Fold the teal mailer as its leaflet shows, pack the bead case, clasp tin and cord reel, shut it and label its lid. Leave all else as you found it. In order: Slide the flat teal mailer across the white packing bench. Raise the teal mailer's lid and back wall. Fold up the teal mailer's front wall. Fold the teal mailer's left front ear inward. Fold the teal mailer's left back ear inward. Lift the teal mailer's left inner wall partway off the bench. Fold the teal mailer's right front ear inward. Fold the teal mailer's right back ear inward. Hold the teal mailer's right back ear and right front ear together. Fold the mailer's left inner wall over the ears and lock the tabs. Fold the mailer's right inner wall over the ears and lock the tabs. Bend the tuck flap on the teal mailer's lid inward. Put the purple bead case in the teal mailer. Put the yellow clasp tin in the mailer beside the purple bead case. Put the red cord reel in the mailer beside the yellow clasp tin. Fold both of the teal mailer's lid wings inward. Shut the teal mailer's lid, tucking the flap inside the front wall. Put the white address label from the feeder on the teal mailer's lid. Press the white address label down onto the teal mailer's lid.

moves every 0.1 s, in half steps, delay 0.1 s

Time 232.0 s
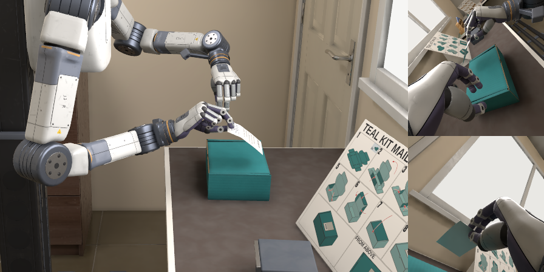C521 R519636629595531502531405501000t515540623i524552625m506551625r490543556l478541551e417637560 L517644681506597477481524595026t515474624i524433626m507433625r490460566l479461559e443610757

R506552535500498500500 L572506411529516506500
R504548509 L559504426525514506500
R502528499 L532502460
L508500489
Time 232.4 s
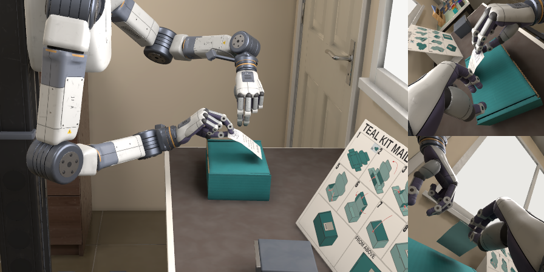C521 R520645638595531503531405501000t515540623i524552625m506551625r490543556l478541551e421640567 L531645665500600496492504600026t515474624i524433626m507433625r490460566l479461559e468610739

L497498504499500498500
hold
hold
hold
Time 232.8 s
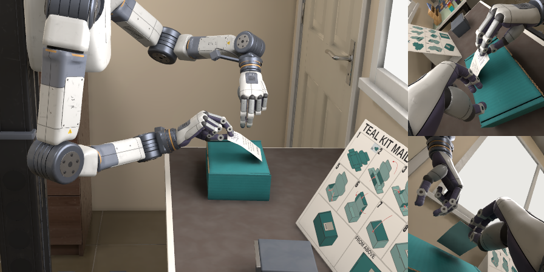C521 R520646638595531504531405501000t515540623i524552625m506551625r490543556l478541551e421640567 L532645664500600497493503600026t515474624i524433626m507433625r490460566l479461559e470610738

R501500497
L499500498
hold
hold
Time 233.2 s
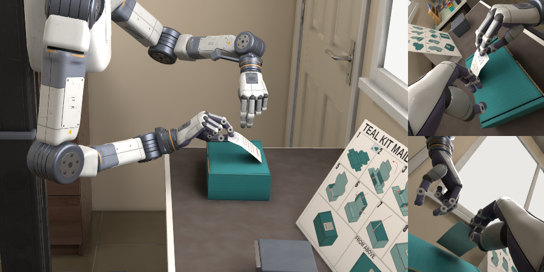C521 R520646638595531504531405501000t515540623i524552625m506551625r490543556l478541551e421640567 L532645663500600497493503600026t515474624i524433626m507433625r490460566l479461559e470610738

R501500497
hold
R500500500
R498510501t499510497
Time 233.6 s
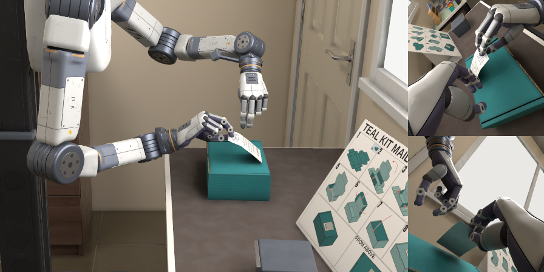C521 R520646637595531504531405501000t515540623i524552625m506551625r490543556l478541551e421640567 L532645663500600497493503600026t515474624i524433626m507433625r490460566l479461559e470610737

R496520502500500504500
R494526501500500509500
R491526500499500512500
R488524499499500512500
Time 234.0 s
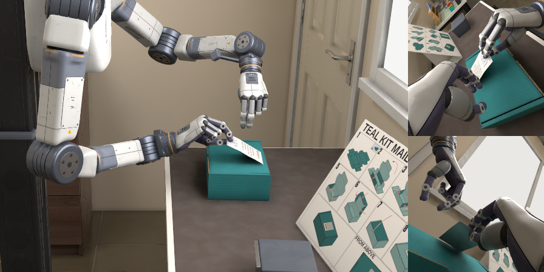C521 R519650638594535504535406501000t515541624i524552625m506551625r490543556l478541551e421640567 L532645663500600497493503600026t515474624i524433626m507433625r490460566l479461559e470610737

R488524499499500512500
R491522500500500513500
R494520501500500513500
R494518501500500513500e478496509
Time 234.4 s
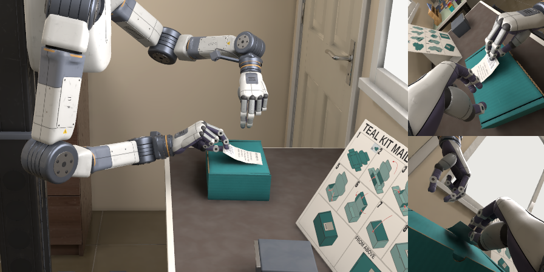C521 R517655637590543503543410502000t515541624i524552625m506551625r490543556l478541551e418639567 L532645663500600497493503600026t515474624i524433626m507433625r490460566l479461559e470610737

R493518499500500513500e478496509
R496512500500500509500
R498504501500500504500
hold
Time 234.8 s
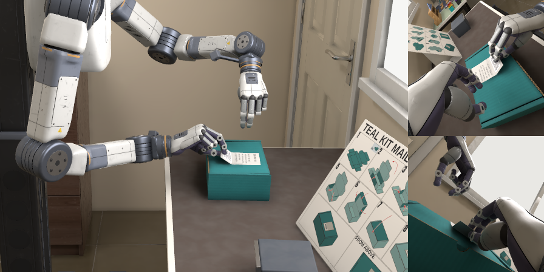C521 R516658638587550503550413502000t515541624i524552625m506551625r490543556l478541551e414639569 L532645663500600497493503600026t515474624i524433626m507433625r490460566l479461559e470610737

hold
hold
hold
hold
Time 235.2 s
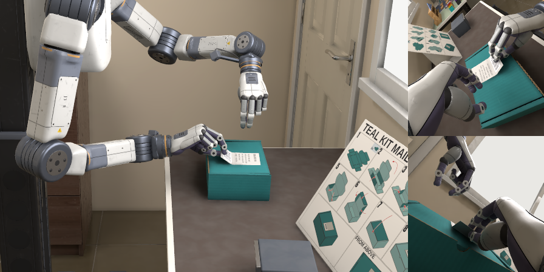C521 R516658638587550503550413502000t515541624i524552625m506551625r490543556l478541551e414639569 L532645663500600497493503600026t515474624i524433626m507433625r490460566l479461559e470610737

hold
hold
R503492501499500494500
R505484502500500487500
R507480501501500484500
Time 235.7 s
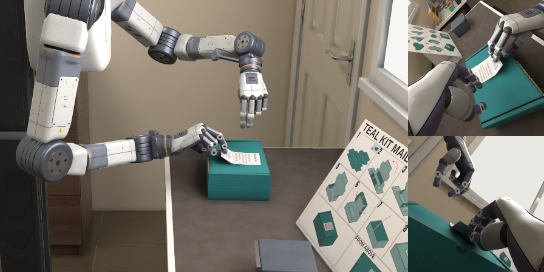C521 R516657638588548503548412502000t515541624i524552625m506551625r490543556l478541551e414639569 L532645663500600497493503600026t515474624i524433626m507433625r490460566l479461559e470610737

R507478501501500484500
R509478500500500487500
R509478500501500488500
R509476500501500488500
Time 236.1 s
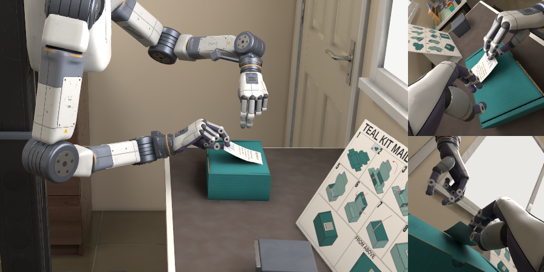C521 R518652638592538503538408501000t515541624i524552625m506551625r490543556l478541551e418639568 L532645663500600497493503600026t515474624i524433626m507433625r490460566l479461559e470610737

R509476500499498489500
R502476499500492491500
R495476498501488493500
R495484498
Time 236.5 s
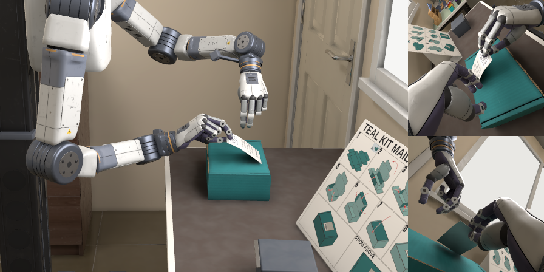C521 R519647638595532507532405502000t515541624i524552625m506551625r490543556l478541551e421639566 L532645663500600497493503600026t515474624i524433626m507433625r490460566l479461559e470610737

hold
hold
hold
R500512500499500503500
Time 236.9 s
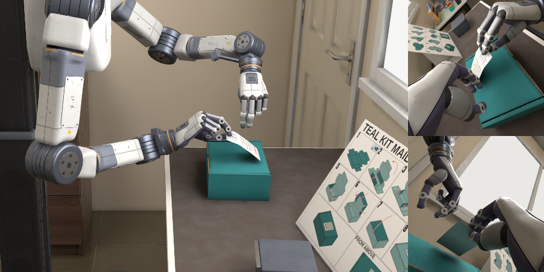C521 R518646638595531509531405503000t515541624i524552625m506551625r490543556l478541551e421639564 L532645663500600497493503600026t515474624i524433626m507433625r490460566l479461559e470610737

R497522499500500504500
R493528499500500509500
R491526500499500512500
R488524499499500512500
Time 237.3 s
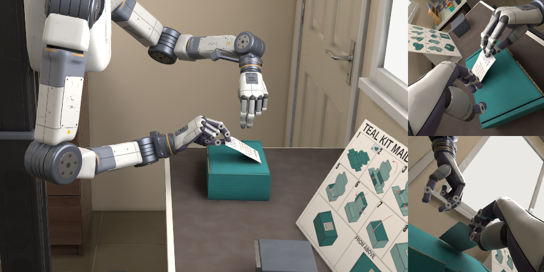C521 R517651638593536509536407503000t515541624i524552625m506551625r490543556l478541551e420639564 L532645663500600497493503600026t515474624i524433626m507433625r490460566l479461559e470610737

R488522499499500512500
R491522500498500514500
R493520499498500514500
R493518499498500514500
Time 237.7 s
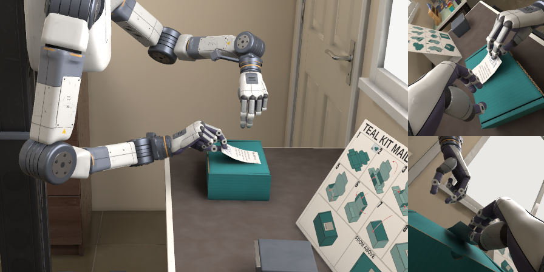C521 R516655638590543508543410504000t515541624i524552625m506551625r490543556l478541551e418638564 L532645663500600497493503600026t515474624i524433626m507433625r490460566l479461559e470610737

R494518501500500513500
R496510500500500509500
hold
hold
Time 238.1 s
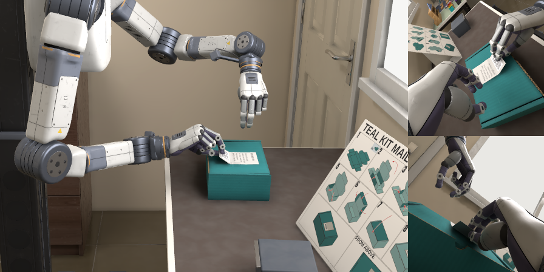C521 R514658637586550508550413504000t515541624i524552625m506551625r490543556l478541551e415638565 L532645663500600497493503600026t515474624i524433626m507433625r490460566l479461559e470610737

hold
L498510470
L495520440
L492526421
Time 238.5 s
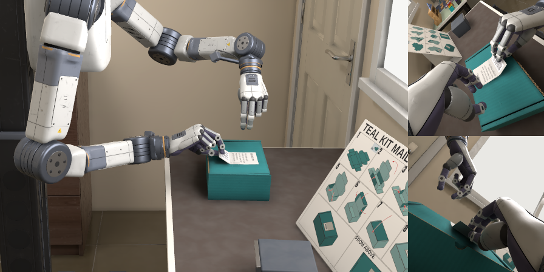C521 R514658638586550508550413505000t515541624i524552625m506551625r490543556l478541551e415638564 L532647659500600497493503600026t515474624i524433626m507433625r490460566l479461559e471610736

L494526425
L494528425
L492528430
L492534448
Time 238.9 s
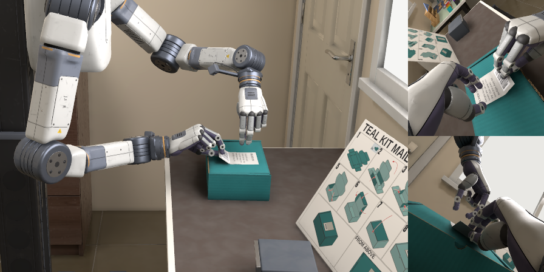C521 R514658637586550508550413505000t515541624i524552625m506551625r490543556l478541551e415638564 L531653642500600498493502600026t515474624i524433626m507433625r490460566l479461559e475614724

L495538471
L497534490
L496526497
L500516500
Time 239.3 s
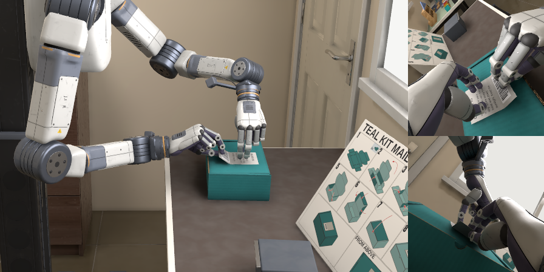C521 R514658637586550508550413505000t515541624i524552625m506551625r490543556l478541551e415638564 L530659638500600498493502600026t515474624i524433626m507433625r490460566l479461559e474616721

L500512500
hold
Lt499500500
L501506502t498500500
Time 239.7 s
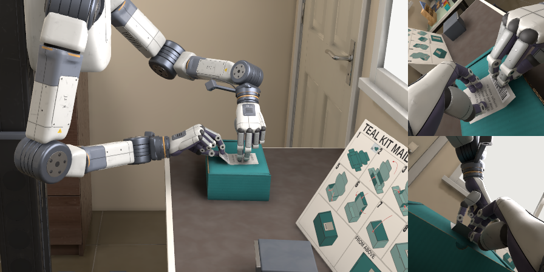C521 R514658637586550508550413505000t515540624i524552625m506551625r490543556l478541551e415638565 L530661638500600497492503600025t516473624i524433626m507433625r490460566l479461559e473617720

hold
Lt498501500
L504506500t497501500
L512506501
L519506502
L524506504
L526506503t496501501
